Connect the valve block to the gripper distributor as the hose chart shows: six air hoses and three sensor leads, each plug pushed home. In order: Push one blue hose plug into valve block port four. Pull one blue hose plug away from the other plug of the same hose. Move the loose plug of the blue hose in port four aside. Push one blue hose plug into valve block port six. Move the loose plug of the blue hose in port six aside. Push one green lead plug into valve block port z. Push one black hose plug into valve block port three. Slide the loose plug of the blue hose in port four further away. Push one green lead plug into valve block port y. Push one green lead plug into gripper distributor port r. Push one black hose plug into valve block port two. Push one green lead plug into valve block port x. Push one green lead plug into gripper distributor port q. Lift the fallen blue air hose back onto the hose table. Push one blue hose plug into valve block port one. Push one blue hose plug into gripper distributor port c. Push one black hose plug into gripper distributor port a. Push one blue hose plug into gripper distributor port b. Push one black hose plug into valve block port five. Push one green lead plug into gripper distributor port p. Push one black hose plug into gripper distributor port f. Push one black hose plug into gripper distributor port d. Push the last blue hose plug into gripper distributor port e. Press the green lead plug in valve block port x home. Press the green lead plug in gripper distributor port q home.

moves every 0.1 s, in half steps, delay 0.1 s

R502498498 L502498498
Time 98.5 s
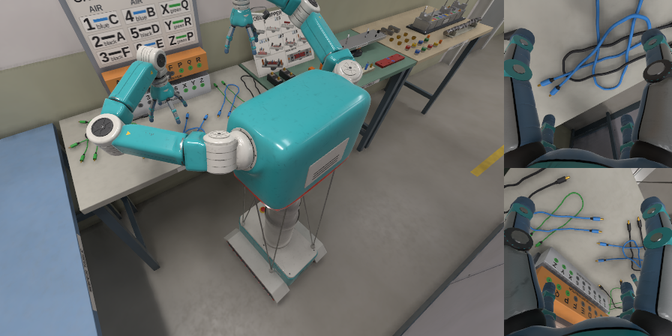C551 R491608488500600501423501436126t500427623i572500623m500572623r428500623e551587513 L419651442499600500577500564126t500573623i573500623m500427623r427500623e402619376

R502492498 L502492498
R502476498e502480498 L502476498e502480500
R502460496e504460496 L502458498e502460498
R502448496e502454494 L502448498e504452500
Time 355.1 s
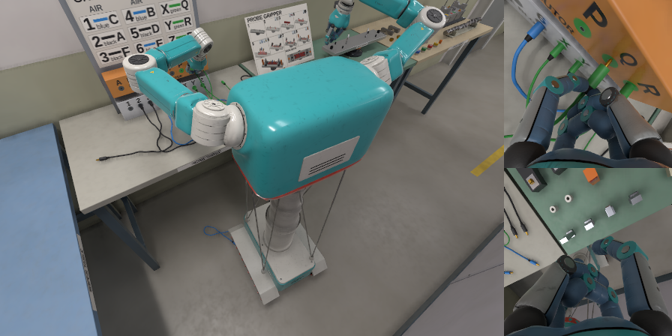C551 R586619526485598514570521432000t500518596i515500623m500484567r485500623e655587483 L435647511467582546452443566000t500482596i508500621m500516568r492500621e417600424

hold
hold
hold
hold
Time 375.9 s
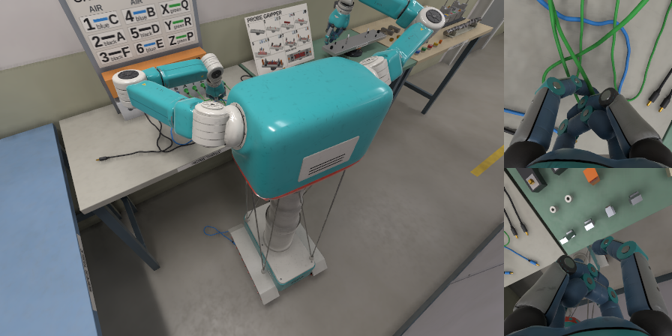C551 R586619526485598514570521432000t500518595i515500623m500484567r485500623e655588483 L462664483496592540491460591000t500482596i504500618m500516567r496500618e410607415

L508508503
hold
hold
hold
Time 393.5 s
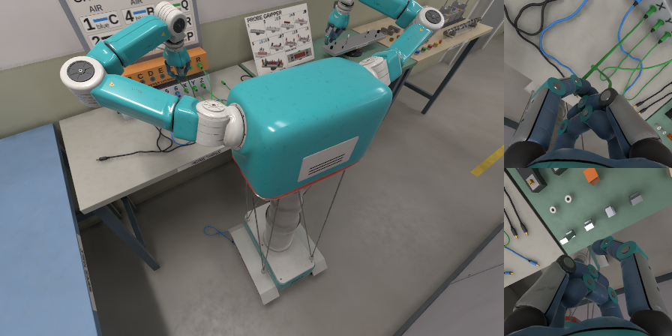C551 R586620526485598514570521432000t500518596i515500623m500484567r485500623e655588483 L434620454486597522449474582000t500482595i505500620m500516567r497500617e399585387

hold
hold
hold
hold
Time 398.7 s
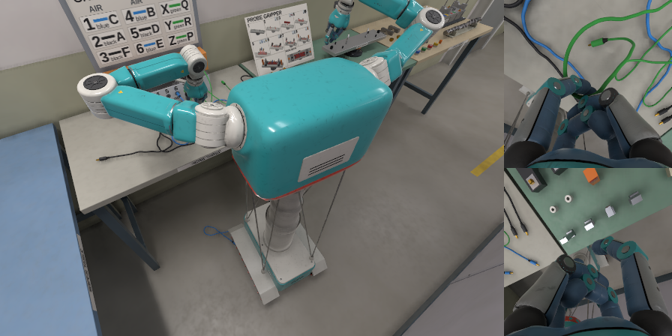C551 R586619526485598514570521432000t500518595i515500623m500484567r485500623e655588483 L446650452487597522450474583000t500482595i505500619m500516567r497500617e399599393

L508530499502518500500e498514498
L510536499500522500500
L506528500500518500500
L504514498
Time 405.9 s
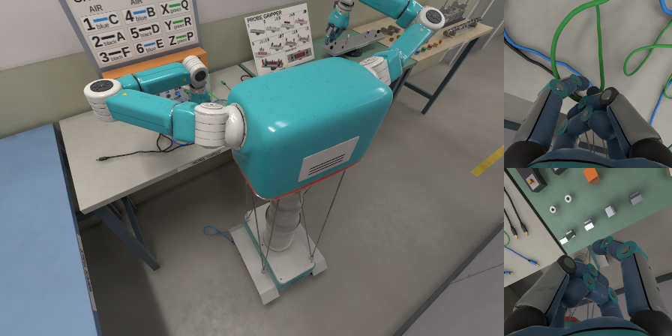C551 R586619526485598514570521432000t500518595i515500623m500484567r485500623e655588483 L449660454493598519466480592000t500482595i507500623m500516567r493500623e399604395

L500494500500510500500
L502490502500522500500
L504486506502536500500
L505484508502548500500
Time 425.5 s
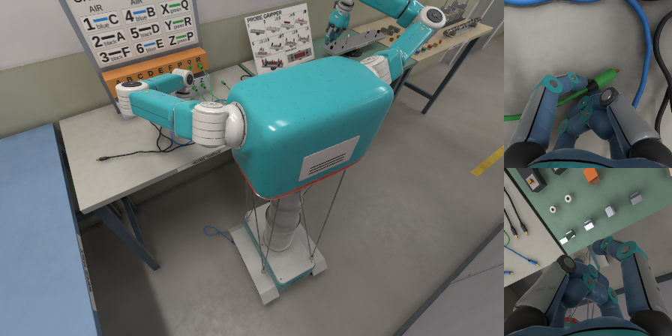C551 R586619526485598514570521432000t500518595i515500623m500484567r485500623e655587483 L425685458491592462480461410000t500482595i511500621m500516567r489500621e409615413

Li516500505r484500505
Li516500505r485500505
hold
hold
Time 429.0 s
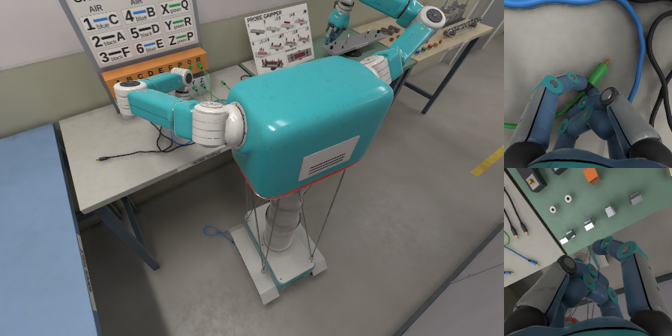C551 R586619526485598514570521432000t500518595i515500623m500484567r485500623e655587483 L424684457491592462480461410000t500482595i511500622m500516567r495500620e408614412

hold
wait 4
L500488500
L502476500500496500500
L506458498500482500500
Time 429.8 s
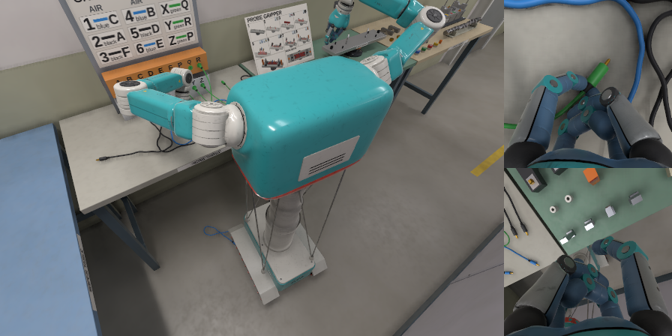C551 R586619526485598514570521432000t500518595i515500623m500484567r485500623e655587483 L424683457491592462480461410000t500482595i511500622m500516567r495500620e408613412

L510440495502468500500
L514430495502458500500
L517430491502452500500
L523432488502452500500
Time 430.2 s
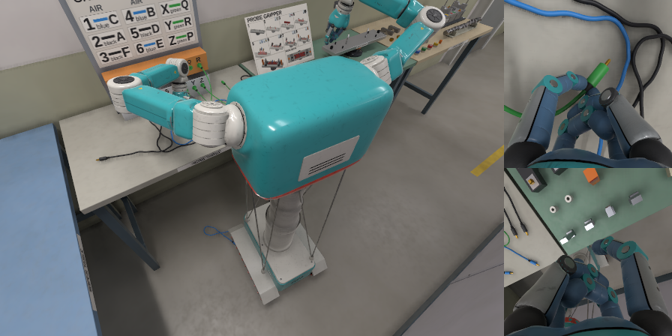C551 R586619526485598514570521432000t500518595i515500623m500484567r485500623e655587483 L426672457500592462500462408000t500482595i511500622m500516567r495500620e406608410

L525434484500452500500
L527436482498450498500
L529436482500450500500
L531438482500450500500
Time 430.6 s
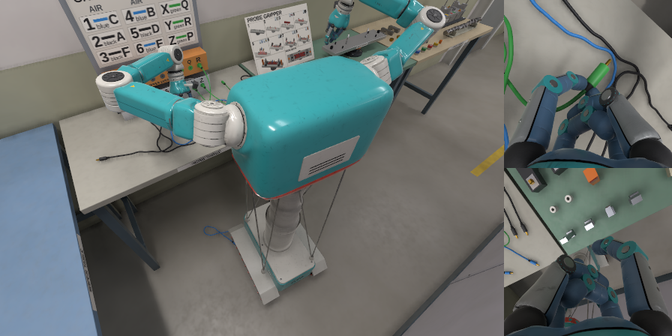C551 R586619526485598514570521432000t500518595i515500623m500484566r485500623e655587483 L433656453515593466538462415000t500482595i511500622m500516567r495500620e402601403

L533440481500450498500
L531444488498450498500
L531448492498452498500e494472478
L532454496498452498500e497470482
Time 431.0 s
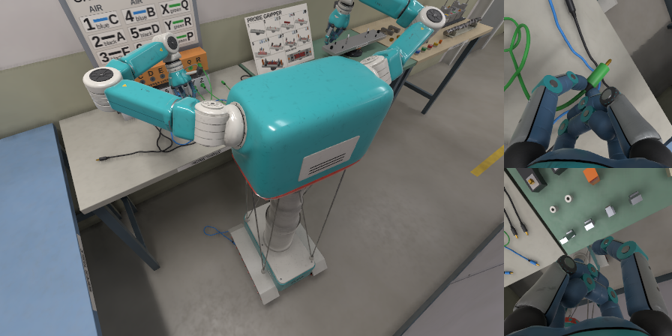C551 R586619526485598514570521432000t500518595i515500623m500484567r485500623e655587483 L439645451526593472563462432000t500482595i511500622m500516567r495500620e401597398

L532458498498450496500
L532462504498450496500
L531466508498450496500
L533468507498452494500
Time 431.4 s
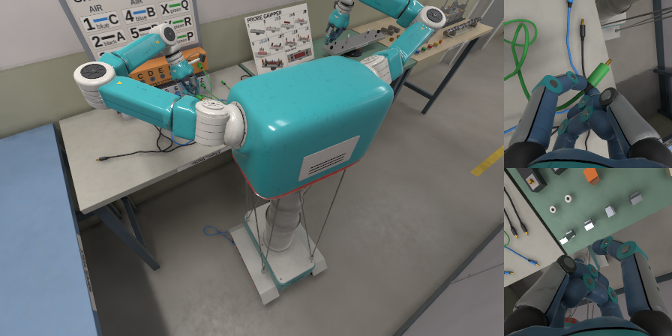C551 R586619526485598514570521432000t500518595i515500623m500484567r485500623e655587483 L446636451536592483583460460000t500482595i511500622m500516567r495500620e400591394

L533468507500452494500
L533466507500450496500
L533466507500450496500
L531470508500452494500
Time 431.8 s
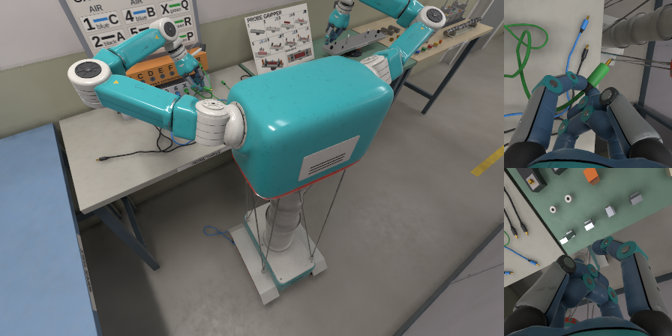C551 R586619526485598514570521432000t500518595i515500623m500484567r485500623e655587483 L454630453543590497590457493000t500482595i511500622m500516567r495500620e400588391

L529472508500452494500
L525474510502452494500e500476480
L523478512502450494500
L521482514502450494500
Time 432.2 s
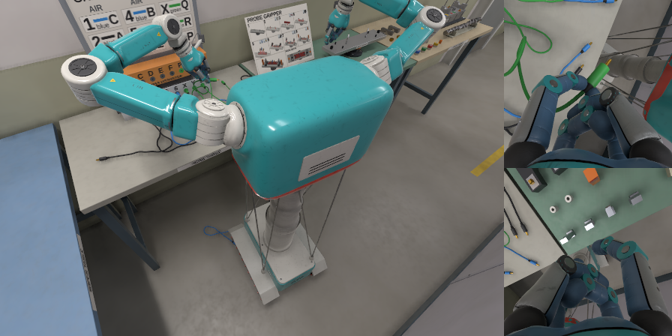C551 R586619526485598514570521432000t500518595i515500623m500484567r485500623e655587483 L460624456545588514584453525000t500482595i511500622m500516567r495500620e400583387

L517486517504452494500
L513488517506452494500
L513488517506452494500
L515488517506452496500
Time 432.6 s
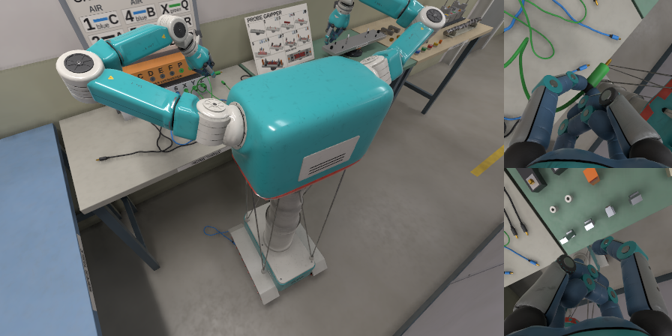C551 R586619526485598514570521432000t500518595i515500623m500484567r485500623e655587483 L464621461541585532567448553000t500482595i511500622m500516567r495500620e400580385

L516488519506450496500
L516488519506450496500
L516490519506452496500
L516490519506452498500
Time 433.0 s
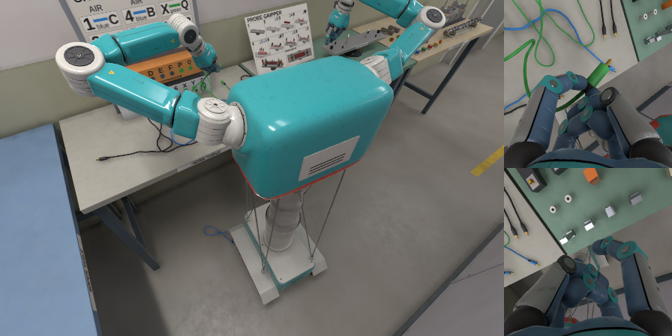C551 R586619526485598514570521432000t500518595i515500623m500484567r485500623e655587483 L467619465529582549542443571000t500482595i511500622m500516567r495500620e402576387

L515490517506452498500e521474534
L513490513506462498500e520476531
L509492509504472500500
L504494506502484500500
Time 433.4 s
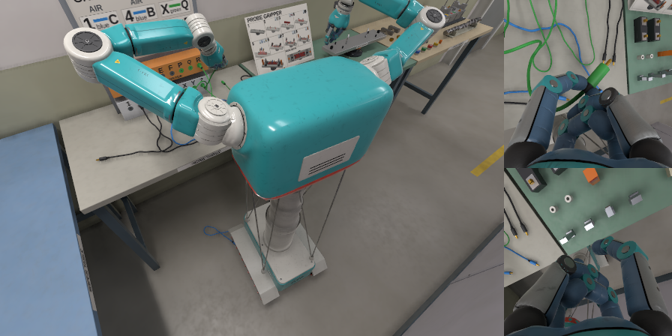C551 R586619526485598514570521432000t500518595i515500623m500484567r485500623e655587483 L469617470511579560514439578000t500482595i511500622m500516567r495500620e407570395

hold
hold
hold
L498500502502492500500
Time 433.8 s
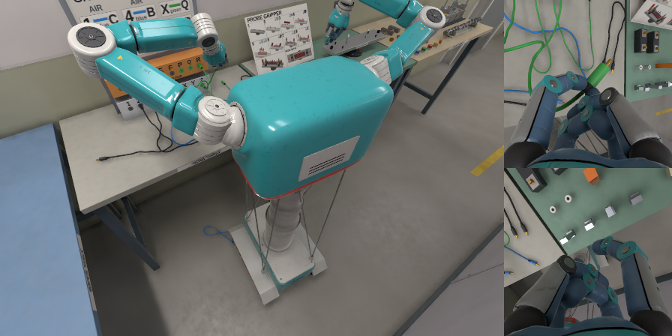C551 R586619526485598514570521432000t500518595i515500623m500484567r485500623e655587483 L470617471508579561511438578000t500482595i511500622m500516567r495500620e407570396

L495504508502482500500
L491508515502470500500
L489510519504460500500
L488512523504456502500
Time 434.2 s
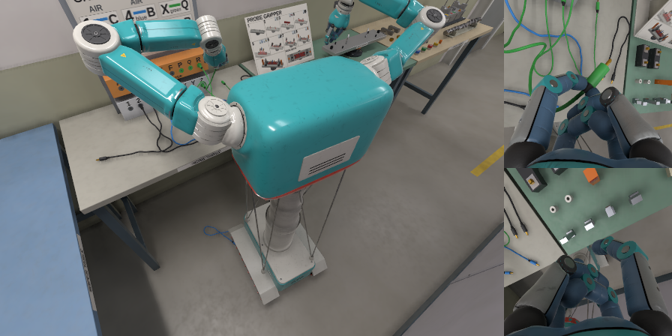C551 R586619526485598514570521432000t500518595i515500623m500484567r485500623e655587483 L468619473498578563497437578000t500482595i511500622m500516567r495500620e408570400

L486514525504454502500
L482518529504452502500
L477524534504454502500e532504550
L465538543500462502500
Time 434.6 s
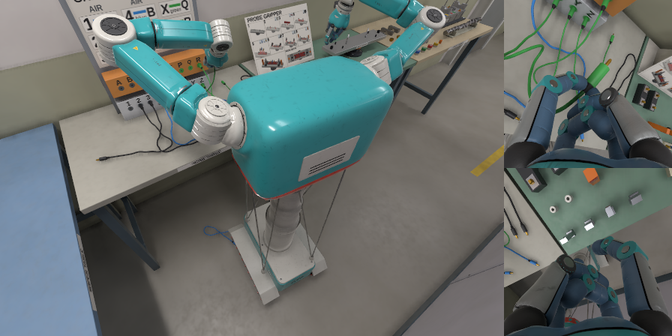C551 R586619526485598514570521432000t500518595i515500623m500484566r485500623e655587483 L463623480476576561471435570000t500482595i511500622m500516567r495500620e414570411

L454548548498472500500
L446554548494486496500
L445554546494496494500
L445554546492500495500
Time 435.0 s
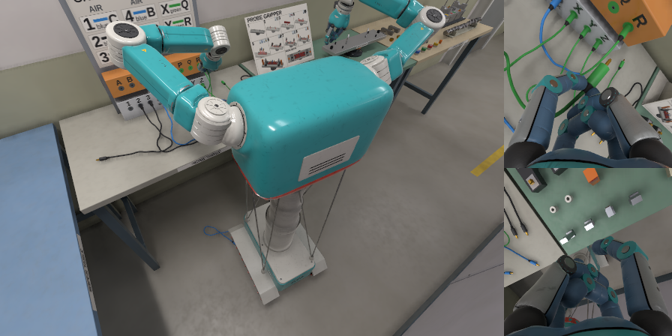C551 R586619526485598514570521432000t500518595i515500623m500484567r485500623e655587483 L453634490467578553459437566000t500482595i511500622m500516567r495500620e417576417

L448550550492502495500e494530506
L452540550492500495500
L459530545492500495500
L472520532
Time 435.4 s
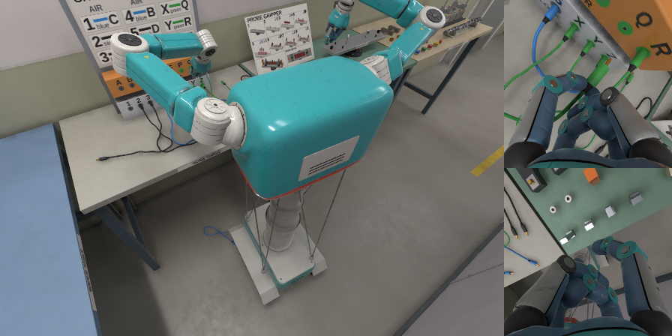C551 R586619526485598514570521432000t500518595i515500623m500484567r485500623e655587483 L441645501470583547456444570000t500482595i511500622m500516567r495500620e415584419

L485510519
L495502508
hold
hold
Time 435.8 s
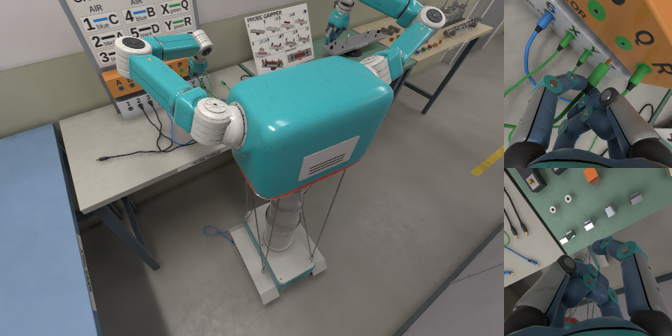C551 R586619526485598514570521432000t500518595i515500623m500484567r485500623e655587483 L438647505471584546456445571000t500482595i511500621m500516567r495500620e416587421

hold
hold
hold
L502494498
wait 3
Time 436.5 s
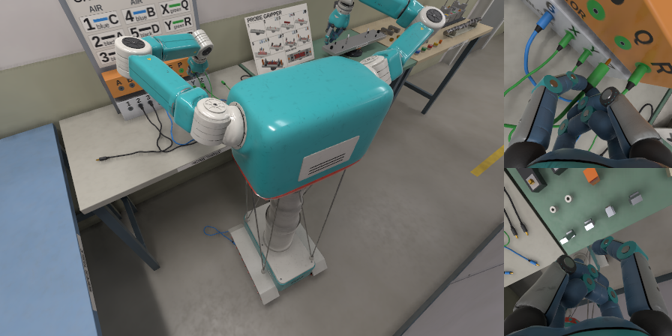C551 R586619526485598514570521432000t500518595i515500623m500484567r485500623e655587483 L438647505471584546456445571000t500482595i511500621m500516567r495500620e416587421

hold
L498498502
L496500506
L495502512502498502500
L493502517504496502500
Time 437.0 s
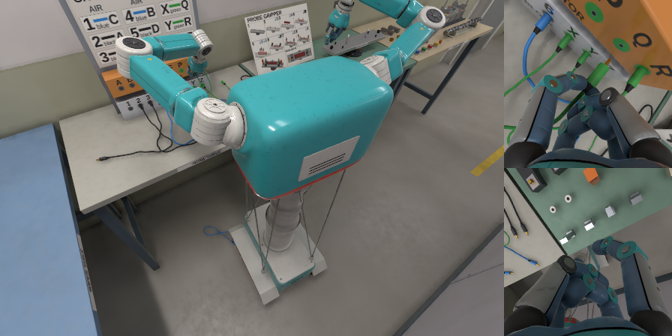C551 R586619526485598514570521432000t500518595i515500623m500484567r485500623e655587483 L437647506470583547456445570000t500482595i511500621m500516567r495500620e417587422

L495502512
L497500508502498502500
hold
hold
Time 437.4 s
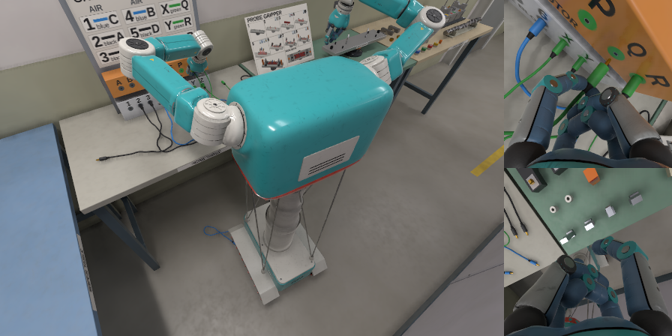C551 R586619526485598514570521432000t500518595i515500623m500484567r485500623e655587483 L437648509469582547455443569000t500482595i511500621m500516567r495500620e418588423

hold
L500496500
L500496502502500500500
L500496504
L498496504
